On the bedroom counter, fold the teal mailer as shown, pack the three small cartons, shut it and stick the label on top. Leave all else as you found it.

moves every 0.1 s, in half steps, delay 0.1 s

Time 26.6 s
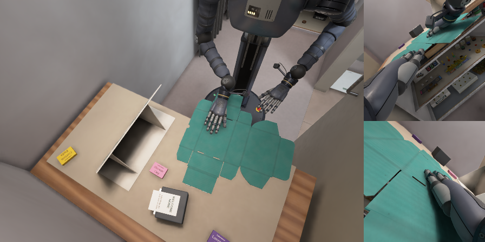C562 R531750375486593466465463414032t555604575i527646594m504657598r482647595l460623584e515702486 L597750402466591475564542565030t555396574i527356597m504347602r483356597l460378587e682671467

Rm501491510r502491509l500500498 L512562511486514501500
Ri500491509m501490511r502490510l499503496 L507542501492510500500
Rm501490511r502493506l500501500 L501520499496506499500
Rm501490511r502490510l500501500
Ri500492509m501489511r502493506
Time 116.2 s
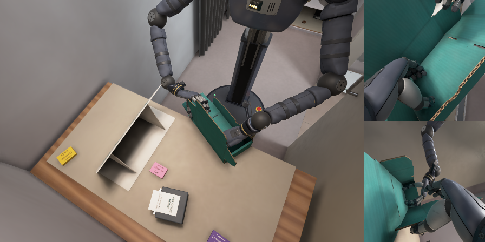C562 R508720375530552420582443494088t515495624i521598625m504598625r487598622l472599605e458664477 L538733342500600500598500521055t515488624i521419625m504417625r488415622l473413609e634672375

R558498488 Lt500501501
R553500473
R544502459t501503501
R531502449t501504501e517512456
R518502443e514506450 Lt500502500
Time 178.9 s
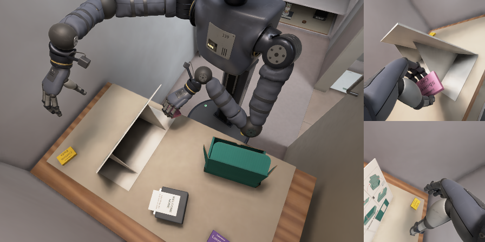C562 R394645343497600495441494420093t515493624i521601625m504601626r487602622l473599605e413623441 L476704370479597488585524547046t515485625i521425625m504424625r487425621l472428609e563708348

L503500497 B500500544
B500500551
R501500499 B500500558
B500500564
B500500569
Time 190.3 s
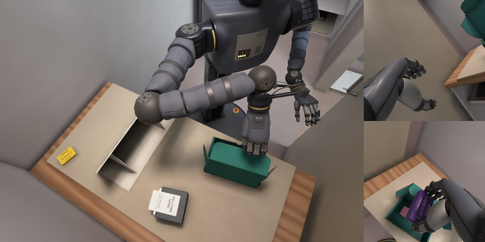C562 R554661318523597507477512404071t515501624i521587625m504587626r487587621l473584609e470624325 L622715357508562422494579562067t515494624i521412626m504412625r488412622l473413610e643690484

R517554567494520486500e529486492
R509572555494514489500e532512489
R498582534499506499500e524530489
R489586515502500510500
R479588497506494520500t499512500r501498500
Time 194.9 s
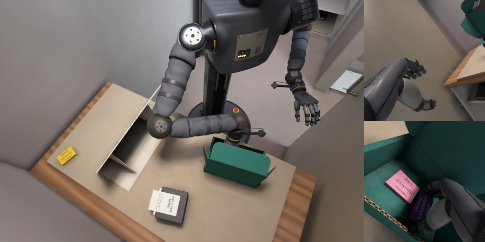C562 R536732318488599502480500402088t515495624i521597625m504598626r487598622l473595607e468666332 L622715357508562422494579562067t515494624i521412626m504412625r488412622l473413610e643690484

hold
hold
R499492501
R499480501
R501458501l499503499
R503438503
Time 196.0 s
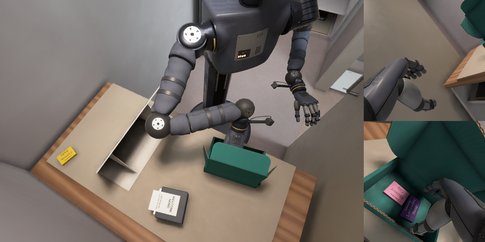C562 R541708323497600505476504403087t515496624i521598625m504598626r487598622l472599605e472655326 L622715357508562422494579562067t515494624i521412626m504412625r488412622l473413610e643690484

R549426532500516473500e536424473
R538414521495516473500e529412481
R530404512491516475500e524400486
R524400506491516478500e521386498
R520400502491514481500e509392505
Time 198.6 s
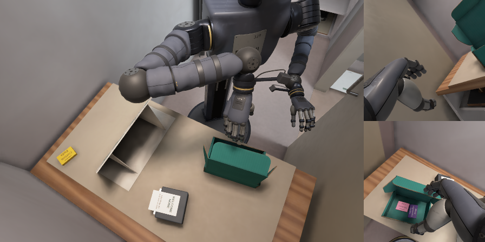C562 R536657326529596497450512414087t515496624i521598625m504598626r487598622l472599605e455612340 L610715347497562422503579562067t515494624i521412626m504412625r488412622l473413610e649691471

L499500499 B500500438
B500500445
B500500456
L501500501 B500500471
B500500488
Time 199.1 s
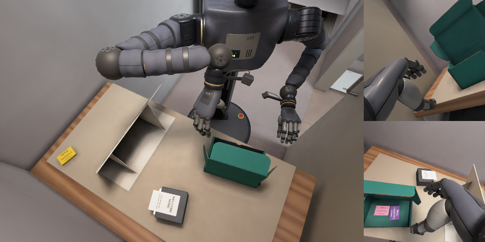C562 R515657330528596491435512425087t515496624i521598625m504598626r487598622l472599605e438612359 L592715337482562424515579560067t515494624i521412626m504412625r488412622l473413610e653691451

R503500500 L504500501
hold
hold
hold
hold
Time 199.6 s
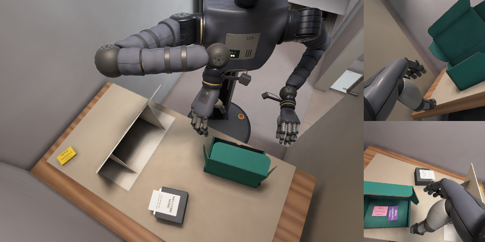C562 R515657330528596491435512425087t515496624i521598625m504598626r487598622l472599605e439612359 L592715337482562424515579560067t515494624i521412626m504412625r488412622l473413610e653690451

R484498496t500496500i500504500m500504500r500504500l500503499
R466498493500498503500t500495500i500505500m500505500r500505500l500504498
R439496487502498507500
R416494482502496510500r500502500
R403494481502496510500
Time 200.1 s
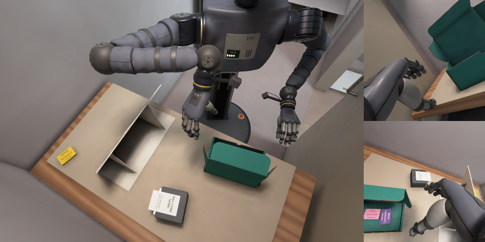C562 R503657327524597493436510424096t515491624i521603625m504603626r487603622l472602603e429615368 L592715337482562424515579560067t515494624i521412626m504412625r488412622l473413610e653690451

R399494480502496510500
R399492477500496511500e447520571
R400494478500496511500e454518570
R400492478500496511500e463520564
R399494477502496510500e470522559
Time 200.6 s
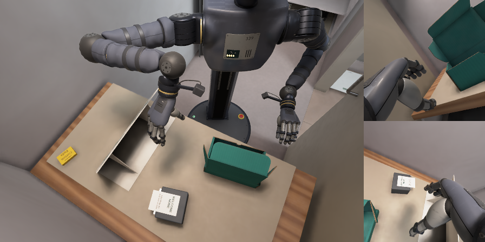C562 R474655321515599495438505421096t515491624i521603625m504603626r487603622l472602603e415621387 L592715337482562424515579560067t515494624i521412626m504412625r488412622l473413610e653690451

R399494477502496510500e475522553
R399494480500496511500e480522547
R400494481500496511500e483518544
R399498482502498510500e487514540
R398502489503502508500
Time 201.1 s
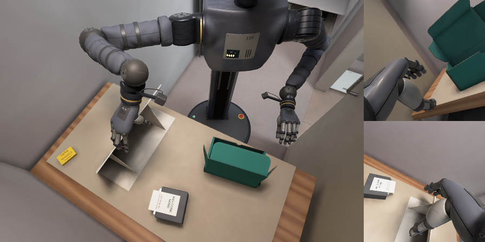C562 R446654316506600497441501419096t515491624i521603625m504603626r487603622l472602603e410626400 L592715337482562424515579560067t515494624i521412626m504412625r488412622l473413610e653690451

R398508498503506508500
R397512502503510508500
R397512505503510506500
R398512506503510506500
R397516508504510507500
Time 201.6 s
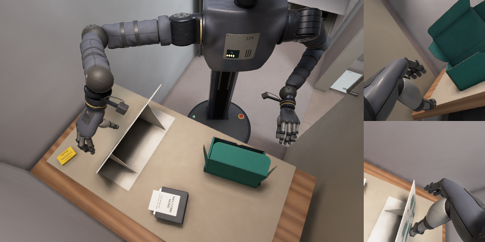C562 R417657317500600501435501424096t515491624i521603625m504603626r487603622l472602603e408631409 L592715337482562424515579560067t515494624i521412626m504412625r488412622l473413610e653690451

R400520508503510506500
R403526508504510504500
R408538508504508504500
R413552509503506503500
R417560510501504501500
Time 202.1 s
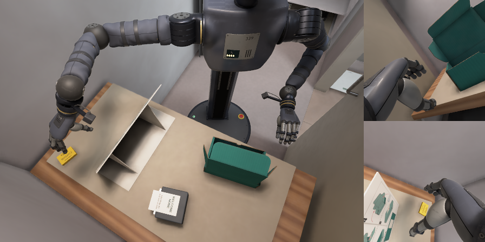C562 R390666319497600505429502430096t515491624i521603625m504603626r487603622l472602603e407633414 L592715337482562424515579560067t515494624i521412626m504412625r488412622l473413610e653690451

R418564511501504501500
R418564511501504501500
R418566511501504501500
R420566510501504501500
R421566508501504501500
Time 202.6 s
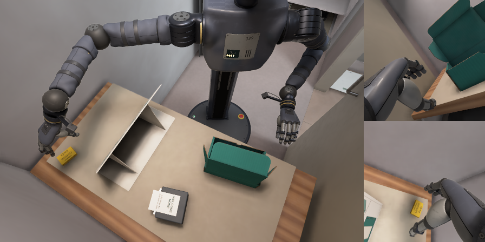C562 R367684323497600508426503432096t515491624i521603625m504603626r487603622l472602603e407635414 L592715337482562424515579560067t515494624i521412626m504412625r488412622l473413610e653690451

R425570510501502501500
R432576511e502504474
R442582512500498503500e502506472
R448588512500496506500e505510469
R454588512500496506500e509518461
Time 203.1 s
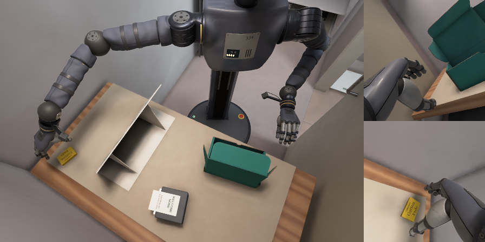C562 R349706326495599509427502432096t515491624i521603625m504603626r487603622l472602603e408637406 L592715337482562424515579560067t515494624i521412626m504412625r488412622l473413610e653690451

R458578510500496506500
R468560508499496504500
R480540506
R492518503499498501500
hold
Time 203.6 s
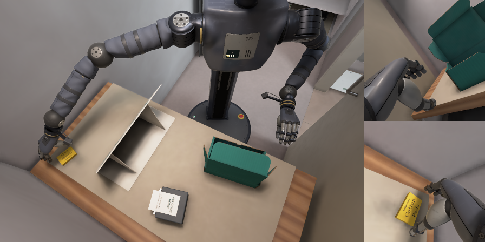C562 R341720329492599509429500430096t515491624i521603625m504603626r487603622l472602603e410643398 L592715337482562424515579560067t515494624i521412626m504412625r488412622l473413610e653690451

hold
hold
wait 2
R501500499
hold
hold
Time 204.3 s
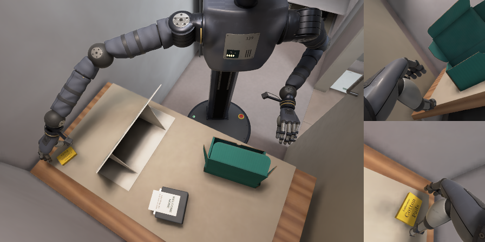C562 R341720328492599508429500429096t515491624i521603625m504603626r487603622l472602603e410643398 L592715337482562424515579560067t515494624i521412626m504412625r488412622l473413610e653690451

hold
R501508499t500499500
R501518499
R503532497
R503542497
R503544497
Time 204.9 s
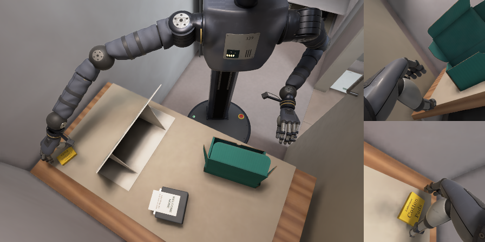C562 R342726328492599508429500429096t515490624i521603625m504603626r487603622l472602603e412646395 L592715337482562424515579560067t515494624i521412626m504412625r488412622l473413610e653690451

R500538497
R501526499500498500500
R501514499
hold
hold
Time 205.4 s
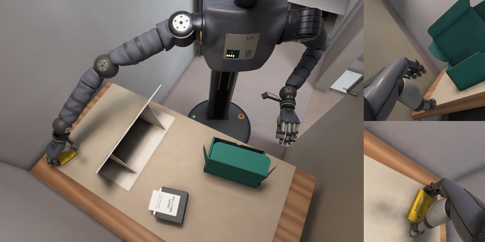C562 R342733327492599508430500429096t515490624i521603625m504603626r487603622l472602603e414651391 L592715337482562424515579560067t515494624i521412626m504412625r488412622l473413610e653690451

hold
Rt500506501i500496500m500496500r500495500l500496502
Ri500496500
Ri500498500m500496500r500495500
Rm500496500r500495500
Rm500496500r500495500
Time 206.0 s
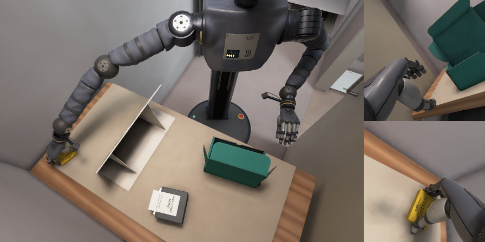C562 R342733327492599508430500429087t515495624i521595627m504598626r487597622l472599605e414651391 L592715337482562424515579560067t515494624i521412626m504412625r488412622l473413610e653690451

Rt500499500i500506498m500496500r500495500l500503499
Rt500496499i500508498m500496500r500495500
Rm500496500r500495500
Rm500496499r500495500
Rm500495500r500495500
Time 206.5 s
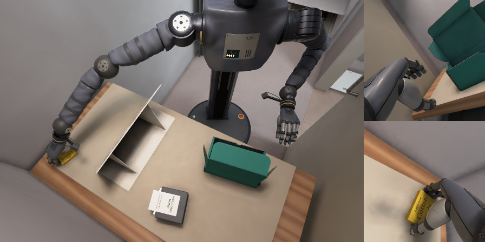C562 R342733327492599508430500429090t515492624i521603625m504592625r488589622l472600605e414651391 L592715337482562424515579560067t515494624i521412626m504412625r488412622l473413610e653690451

Rm500495500r500495500
Rm500495500r500495500
Rm500495500r500495500
Rm500495500r500499500
Rm500495500r500501500
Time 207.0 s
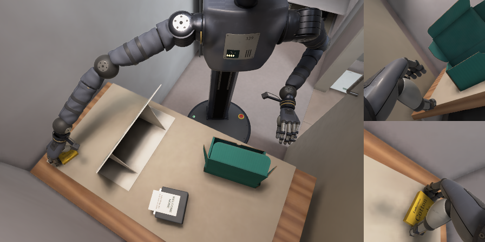C562 R342733327492599508430500429088t516491624i521603625m504584625r487584622l472600605e414651391 L592715337482562424515579560067t515494624i521412626m504412625r488412622l473413610e653690451

Rt499504501m499500500r500506500l500499500
Rt500509502i500497501m499500500
Rt500514503i500495502m500499500l500499501
Rt500513502m501496499r500501500l499498501
Rt499510502i500497501m501493499r500499500
Rt499507501l500501500
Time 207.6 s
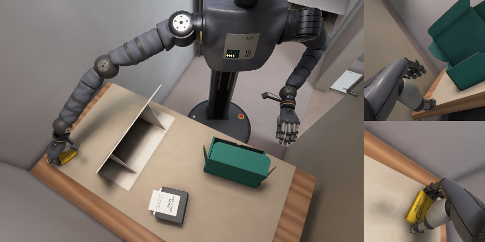C562 R342733327492599508430500429081t516497625i521598626m504588626r487589622l472596606e414651391 L592715337482562424515579560067t515494624i521412626m504412625r488412622l473413610e653690451

Rm500491499
Rl500501500
Rl500499501
R500496500
R500492500
R499490501l500499501
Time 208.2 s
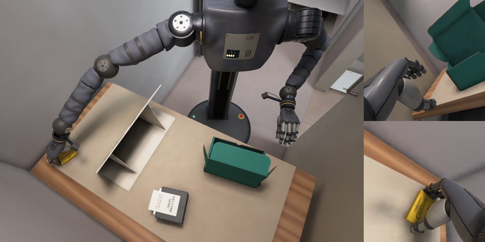C562 R342732327492599508430500429081t516496625i521598627m504587625r487588622l473594607e414651392 L592715337482562424515579560067t515494624i521412626m504412625r488412622l473413610e653690451

R501484501l500499501
R500474500
R500476500
R500488500t498507501l500499501
hold
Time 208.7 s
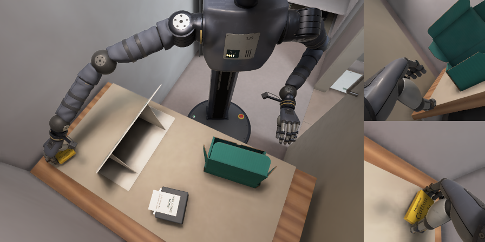C562 R342728327492599508430500429081t515496625i521598627m504587625r487588622l473591608e412647394 L592715337482562424515579560067t515494624i521412626m504412625r488412622l473413610e653690451

hold
hold
R509484503
R519468506500502500500
R530446512500502497500
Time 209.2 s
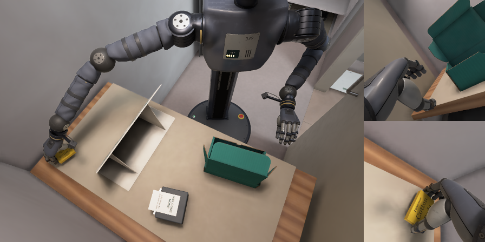C562 R344725328492599509429500429081t515496625i521598627m504587625r487588622l473591608e411644398 L592715337482562424515579560067t515494624i521412626m504412625r488412622l473413610e653690451

R542426514500502497500
R550416517500502497500
R554412515498502496500
R558414511
R562418503497498497500
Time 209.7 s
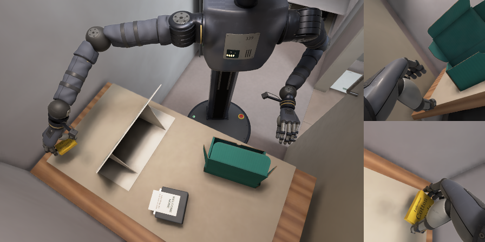C562 R357702331494600507428501431081t515496625i521598627m504587625r487588622l473591608e407637418 L592715337482562424515579560067t515494624i521412626m504412625r488412622l473413610e653690451

R569422496497496497500
R573426492496494499500
R576428489493494499500e502504524
R577428487494494497500e502506518
R577428487494494497500e503502508
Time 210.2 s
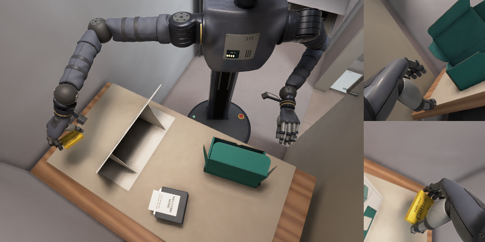C562 R377682329494600501431497427081t515496625i521598627m504587625r487588622l473591608e407637426 L592715337482562424515579560067t515494624i521412626m504412625r488412622l473413610e653691451

R577430487493494499500e503498503
R577430487494494500500t500506501e501498496
R576430489496494499500e500496489
R582438489494494497500e499494483
R586450490497494497500e499494477
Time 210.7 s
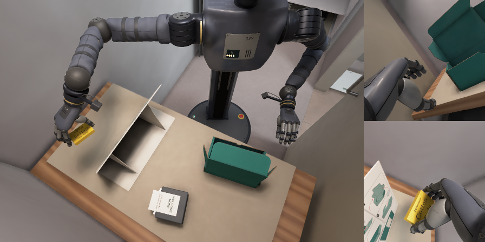C562 R399663325495600495435492424081t515496625i521598627m504587625r487588622l473591608e407636425 L592715337482562424515579560067t515494624i521412626m504412625r488412622l473413610e653690451

R592464490498494496500
R599476491500496494500
R602480491500498494500
R603484492501498496500
R603486495503496494500
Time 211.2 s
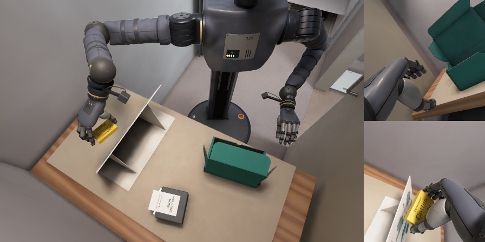C562 R426655323498600494437494422081t515496625i521598627m504587625r487588622l473591608e407633414 L592715337482562424515579560067t515494624i521412626m504412625r488412622l473413610e653691451

R602488496501496493500e509476449
R600492501503494491500
R601496506503492491500
R602502513503492491500
R602506516504492490500
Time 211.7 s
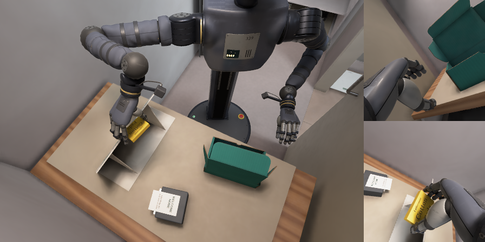C562 R455654324506600495442499419081t515496625i521598627m504587625r487588622l473591608e410627401 L592715337482562424515579560067t515494624i521412626m504412625r488412622l473413610e653690451

R601508518504490490500
R601506518504490490500e522472447
R601506518504490490500e526472442
R601506518504490490500e535474437
R601508518504490490500
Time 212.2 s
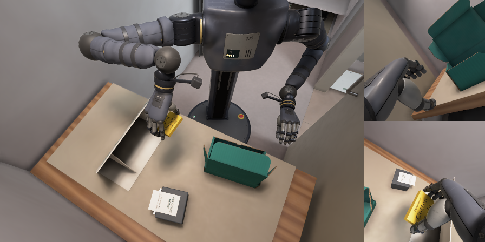C562 R483656329515599500450507414081t515496625i521598627m504587625r487588622l473591608e416621384 L592715337482562424515579560067t515494624i521412626m504412625r488412622l473413610e653690451

R601508518504490490500
R601508518504492490500
R601508518504492490500
R600514519503492491500
R598522518500492492500e567484437
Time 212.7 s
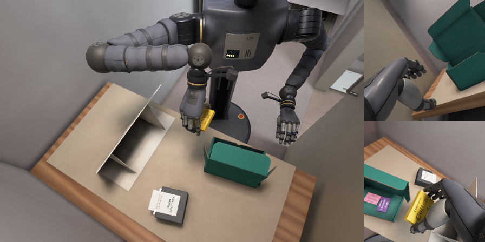C562 R512659334523597504458514410081t515496625i521598627m504587625r487588622l473591608e431616364 L592715337482562424515579560067t515494624i521412626m504412625r488412622l473413610e653690451

R593534518496494493500
R587546518493494496500
R583556517490496499500
R577560511489496500500
R561566505496490504500
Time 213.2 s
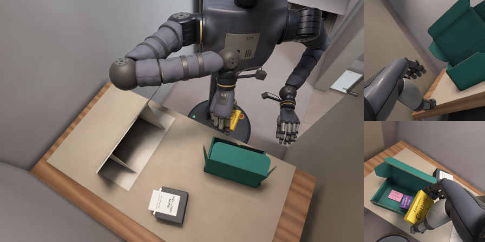C562 R536672338525597498463508408081t515496625i521598627m504587625r487588622l473591608e454618347 L592715337482562424515579560067t515494624i521412626m504412625r488412622l473413610e653691451

R540572499502486510500
R518580489505480515500e530532482
R503584479508478518500e518530489
R496582466506480522500e519528491
R491578456504486525500e524526489
